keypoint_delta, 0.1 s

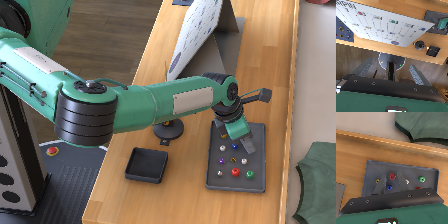R 163 1020 936, 39 92 7, 18 0 -98, 33. L -29 682 1261, 0 100 0, -16 0 -99, 110. Camera 1901, -2 70 72, 100 3 0

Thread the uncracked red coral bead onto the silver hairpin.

R490484479501500499501500499 L500500501500500499500500499
